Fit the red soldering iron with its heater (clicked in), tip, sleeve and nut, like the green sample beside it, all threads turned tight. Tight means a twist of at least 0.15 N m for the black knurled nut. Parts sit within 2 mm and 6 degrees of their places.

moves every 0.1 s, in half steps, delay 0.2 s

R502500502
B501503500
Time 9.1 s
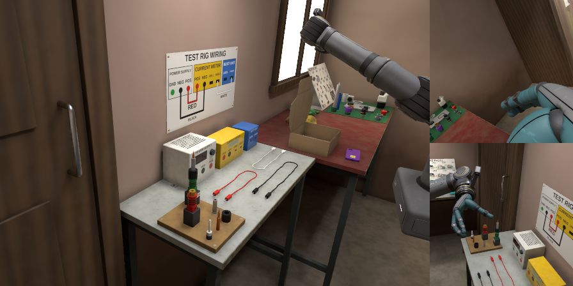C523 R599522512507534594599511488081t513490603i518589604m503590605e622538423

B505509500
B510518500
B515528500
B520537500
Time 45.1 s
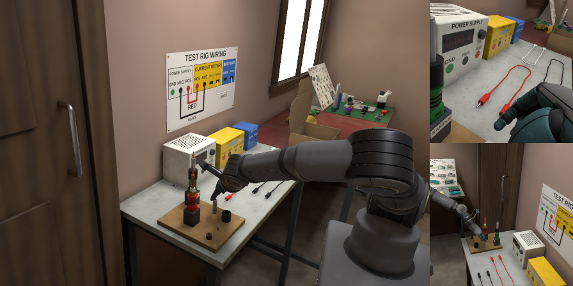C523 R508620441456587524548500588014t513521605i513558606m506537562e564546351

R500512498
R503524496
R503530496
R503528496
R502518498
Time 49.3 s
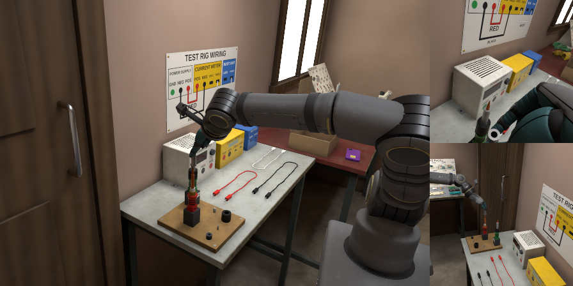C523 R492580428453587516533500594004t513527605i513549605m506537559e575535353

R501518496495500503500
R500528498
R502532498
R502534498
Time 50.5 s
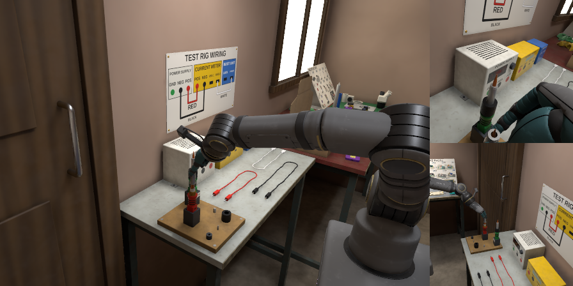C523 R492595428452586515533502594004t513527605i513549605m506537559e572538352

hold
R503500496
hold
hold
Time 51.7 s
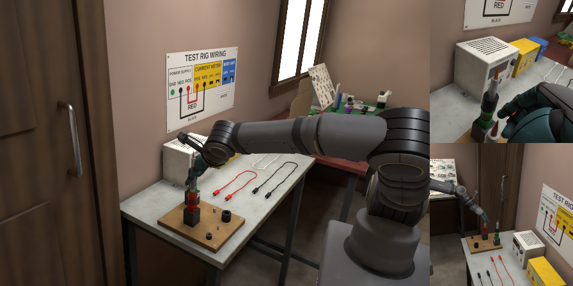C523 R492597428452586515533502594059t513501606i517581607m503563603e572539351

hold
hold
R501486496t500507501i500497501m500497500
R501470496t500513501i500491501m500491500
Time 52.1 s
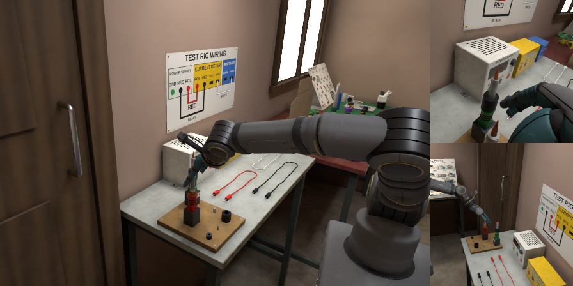C523 R492597428452586515533502594081t513490603i520589604m505590605e572539351

R500454498t500515501i500489501m500488500
R502448498t500512500i500489500m500489500e511480517
R502452498501496496500t500512500i500489500m500488500
R502464498502490492500t500507500i500489500m500488500
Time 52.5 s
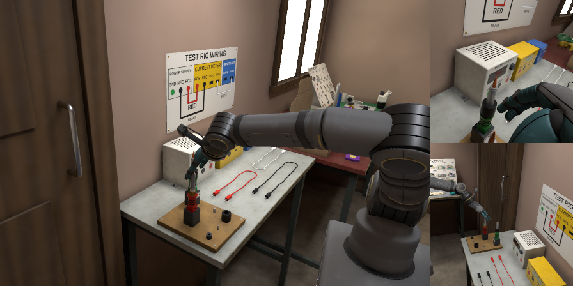C523 R492592428452586515533502594064t513503605i520579606m505580605e573538352

R508488500502486490500t500503500i500494500m500492500
R516510501502482488500t500510499i500499500m500498499
R526532501501478484500t500501500i500498500m500498500
R534546505502474480500t500503500i500497500m500497500
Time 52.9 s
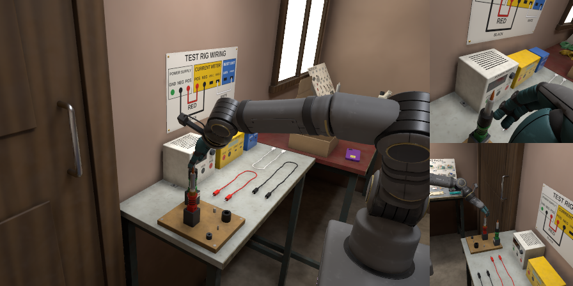C523 R492587428455588512527500596044t513511605i520568606m505567605e575534355

R540558506502470478500t501511498i500491499m500491499
R543564507503468476500t500499500i500499500m500499500
R543566507501466474500t500497500i500499500m500501500
R543566507501464474500i500502500
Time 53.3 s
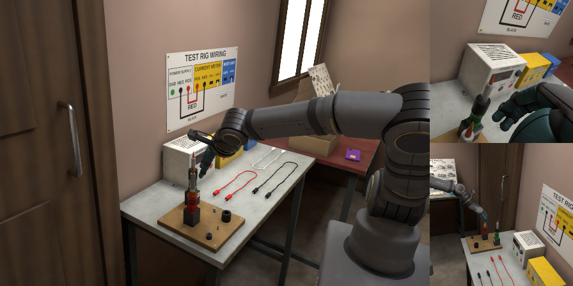C523 R499595430465593507510497599030t513520604i520563605m505562605e578532357

R543566507501464474500
R545566507503464474500
R546566505503466474500
R544564505503468476500
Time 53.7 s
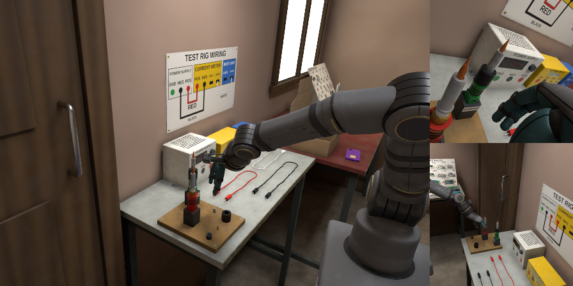C523 R507608431480598501487496599037t513515604i520564605m505565605e579529361

R534558503500470480500
R524550503502474482500
R514538501501482486500
R507526497502488490500
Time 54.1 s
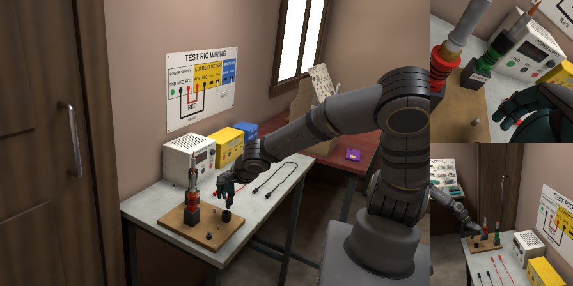C523 R514620432494600500467498594038t513515604i520564605m505565605e577527366

R503514496
hold
hold
hold
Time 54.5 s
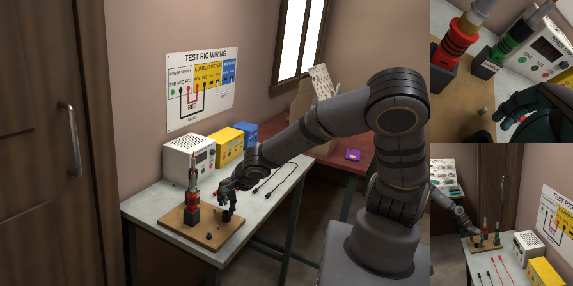C523 R515624433500600501460499592038t513515604i520564605m505565605e574528367

R500508498
R500518498
R500526498
R503524496
R503516496
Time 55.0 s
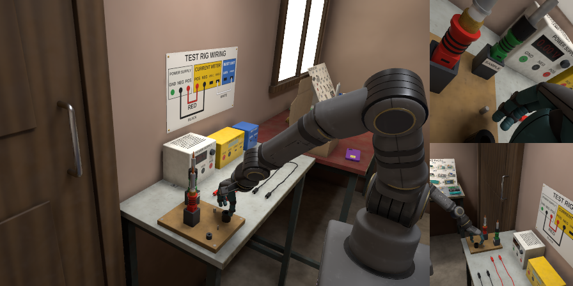C523 R515626433500600501460499592038t513515604i520564605m505565605e573529367

hold
hold
hold
hold
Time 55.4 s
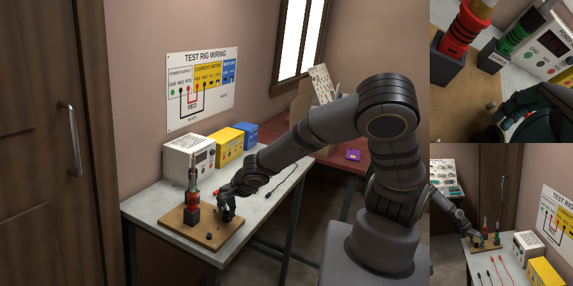C523 R515629433500600501460499592038t513515604i520564605m505565605e571530367

hold
Rt500505500i500495500m500495500
hold
Ri500495500m500495500
Rt500504500i500495500m500495500
Ri500495500m500495500
Rt500503500i500495500m500495500
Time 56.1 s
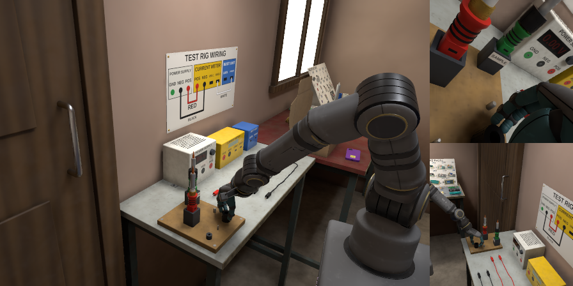C523 R515629433500600500460499592029t513519604i520560605m505560605e571530367

Rt500501500i500499500m500495500
Rt500499500i500501500m500498500
Rt500504499i500498499m500499499
Rt500506499i500497499
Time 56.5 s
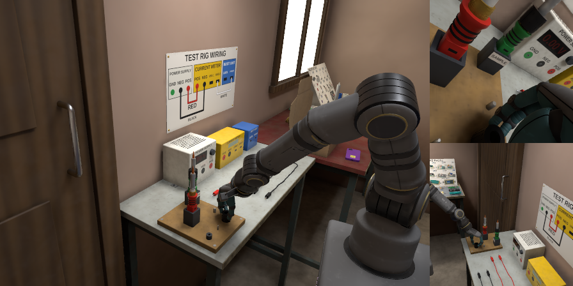C523 R515629433500600500460499592023t513520604i520556606m505555605e571530367

R501494496500498500500t500505499
R501484496
R501472496500492500500
R502462498500484500500
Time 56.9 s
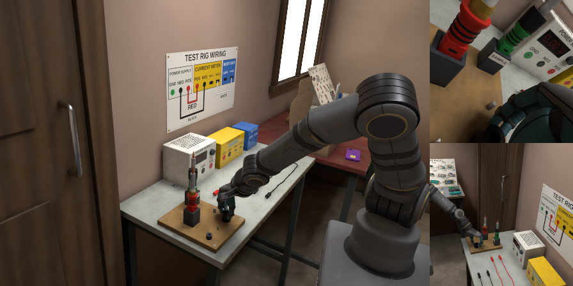C523 R515629433500600500460499592022t513521604i520555605m505555605e571530367

R500450498500474500500
R502436498500466500500
R501430496500464500500e580458568
R503434496500466500500e578466567
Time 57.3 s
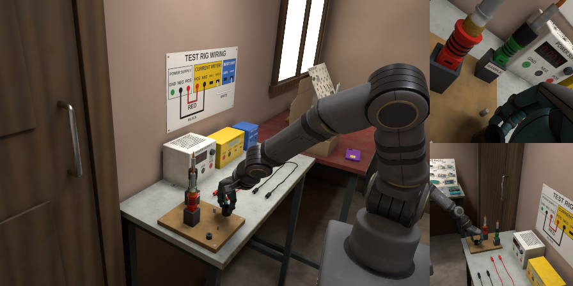C523 R515623433500600500452500588022t513521604i520555605m505555605e577526370

R503442496500470500500m500498500e566478555
R505444497500470498500t500505499e552488533
R505440497500466498500
R501430496500460500500i499497500m500497499
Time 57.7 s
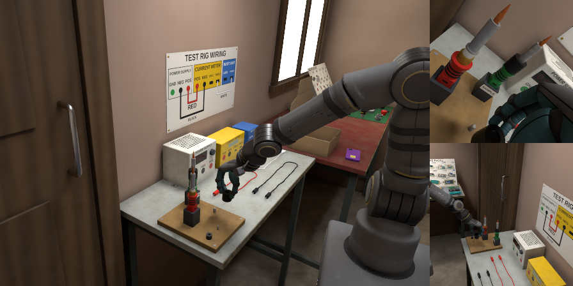C523 R515611433499600500434500575022t513521604i520555605m505555605e591520381

R493426494500456500500
R483426494500454500500
R473432492500454500500
R463438490500454500500
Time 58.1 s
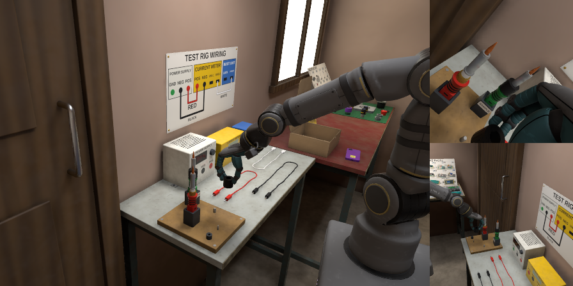C523 R515599432500600500419500558021t513521604i520555605m505555605e599519381

R453446488502454500500
R444452486502452500500
R434458484500452500500
R430462483500454500500
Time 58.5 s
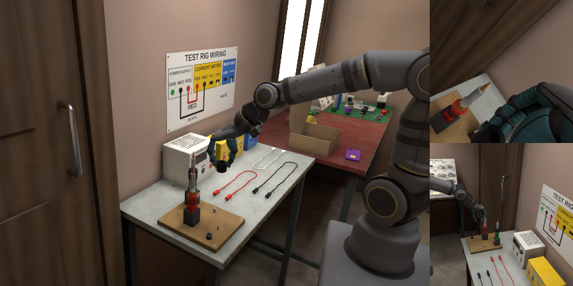C523 R508587431500600500405500532021t513521604i520555606m505555605e599518386

R436470485500458502500
R446478487500462502500
R463500490500466502500
R479520494500470500500
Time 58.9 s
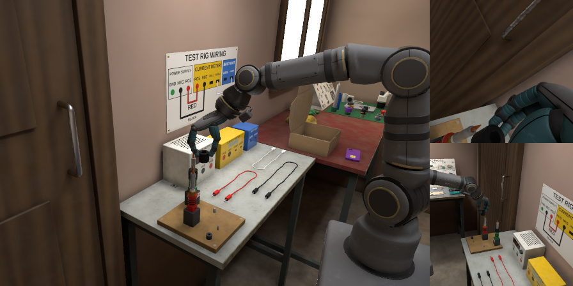C523 R496580429501600500400500504021t513521604i520555606m505555605e592519396

R491534496500478500500
R499536496500486502500
R501536496500492502500
R503530496
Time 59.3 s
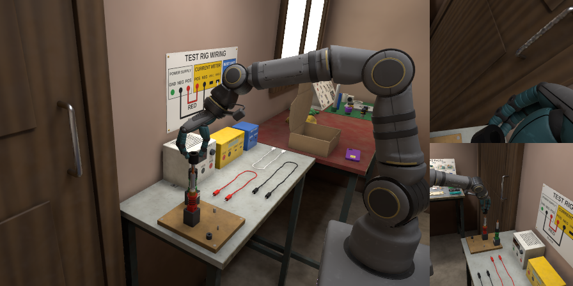C523 R491582428500600500401500484021t513521604i520555606m505555605e587521403

R503520496
hold
hold
R500500498
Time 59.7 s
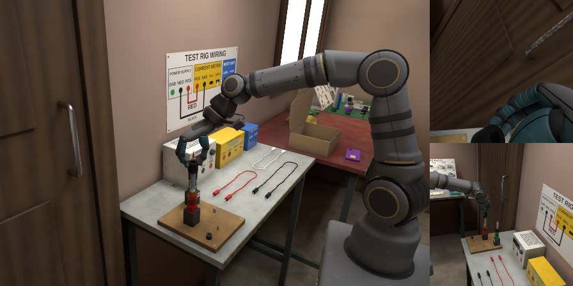C523 R491588428500600500402500481021t513521604i520555606m505555605e586522405

hold
hold
R502506498
R502512498
R502520498
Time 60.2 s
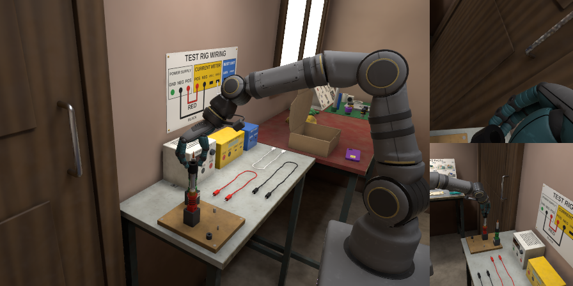C523 R491588428500600500402500481021t513521604i520555606m505555605e586522405

R500526498
R500528498
R501524496
R501514496
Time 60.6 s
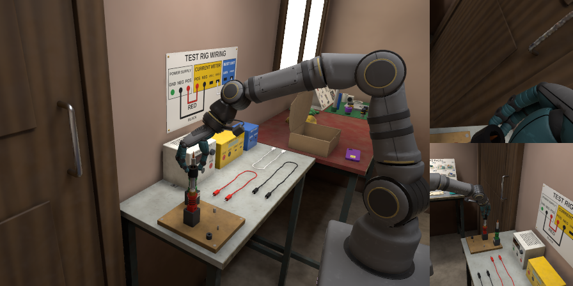C523 R491592428500600500402500481021t513521604i520555606m505555605e586523406

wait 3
R503500496
hold
R503502496t501504500
R502504498
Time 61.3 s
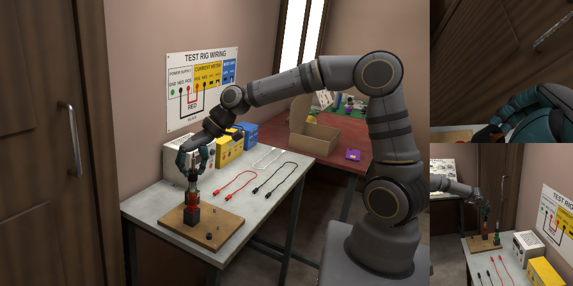C523 R491595428500600500402500481021t513521604i520555606m505555605e585523406

R502506498
R502506498
hold
hold
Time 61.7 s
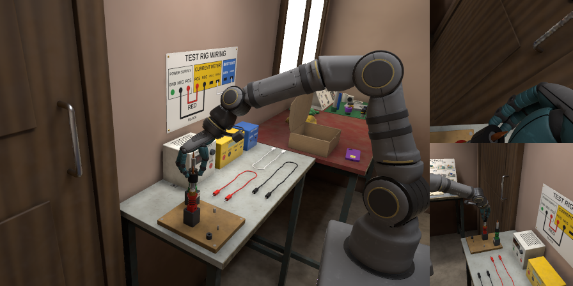C523 R491595428500600500402500481022t513521605i520555606m505554605e585523407

hold
hold
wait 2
R501500496500494500500
R501502496500488500500
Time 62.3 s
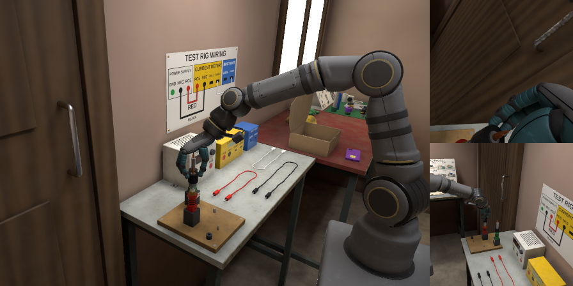C523 R491596428500600500402500481022t513521605i520555606m505554605e585523407

R500504498500480500500
R500504498502474500500
R500504498500468500500
R503506496500462500500
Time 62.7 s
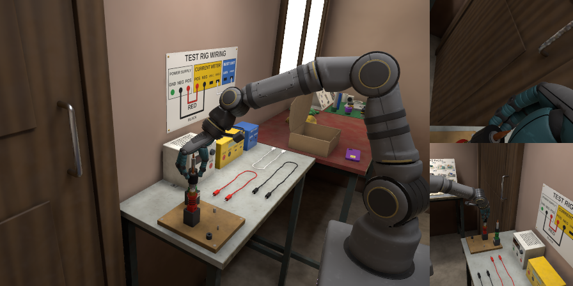C523 R491596428500600500404500473022t513521605i520555606m505554605e585524408

R503508496500458500500
R503508496500456500500
R500506498500456500500
R501506496500456500500t500505499i500497499m500499500
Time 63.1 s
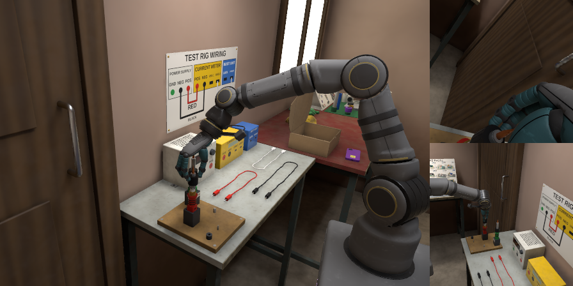C523 R491598428500600500413500451022t513521605i520555606m505554605e582526413

R501506496500456500500
R503506496500456500500
R502508498500456500500
R503508496500456500500
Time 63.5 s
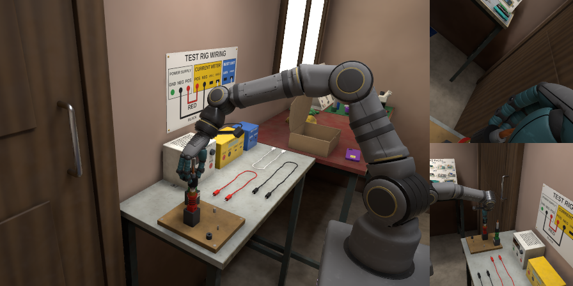C523 R491599428500600500430500429022t513521605i520555605m505555606e579531419

R501508496500456500500
R501506496500456500500
R501506496500456500500
R502506498500456500500
